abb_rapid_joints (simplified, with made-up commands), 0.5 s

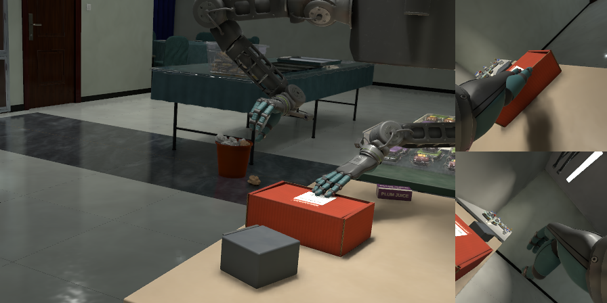R joints -42 89 -61 137 95 102 -55, 178 -370 1006, 66 -25 -71, 73 -2 68, 40, tips 15 19 124, 24 74 125, 7 74 125, -10 40 66. L joints -26 8 -60 108 -44 -47 37, 188 -127 848, 15 -10 -98, -82 54 -18, 33, tips 55 -104 74, 26 -145 94, 3 -159 95, -18 -148 94. Torso joints 489. Base. Camera 1686 39 1312, -93 -30 -23, -32 94 6
T_ROB_R: MoveAbsJ [-42.2,89.3,-61.3,136.9,95.0,101.7,-54.7], v10, fine, tool0;
T_ROB_R: g_MoveTo 39.8;
T_ROB_R: Set_thumb [14.6,19.3,124.4];
T_ROB_R: Set_index [24.1,74.1,125.5];
T_ROB_R: Set_middle [6.8,74.1,124.9];
T_ROB_R: Set_ring [-10.0,39.9,65.5];
T_ROB_L: MoveAbsJ [-25.7,8.4,-60.3,108.0,-44.4,-46.7,37.1], v10, fine, tool0;
T_ROB_L: g_MoveTo 33.2;
T_ROB_L: Set_thumb [55.3,-103.8,74.3];
T_ROB_L: Set_index [26.1,-145.4,93.7];
T_ROB_L: Set_middle [3.3,-158.7,95.3];
T_ROB_L: Set_ring [-18.1,-147.7,94.1];
Set_torso [489.1];
Set_base [0.0,0.0,0.0];

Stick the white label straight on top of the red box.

T_ROB_R: MoveAbsJ [-42.3,89.3,-61.4,137.0,94.9,101.8,-54.8], v10, fine, tool0;
T_ROB_R: g_MoveTo 40.2;
T_ROB_R: Set_thumb [14.8,18.8,124.3];
T_ROB_R: Set_index [24.1,74.2,125.5];
T_ROB_R: Set_middle [6.8,74.2,124.8];
T_ROB_R: Set_ring [-10.0,39.8,65.5];
T_ROB_L: MoveAbsJ [-25.6,8.4,-59.8,106.0,-43.1,-46.6,37.1], v30, fine, tool0;
T_ROB_L: g_MoveTo 20.1;
T_ROB_L: Set_index [27.1,-141.6,99.2];
T_ROB_L: Set_middle [5.4,-151.7,103.5];
T_ROB_L: Set_ring [-17.3,-144.3,97.0];
Set_torso [488.1];
Set_base [-0.1,0.0,0.0];
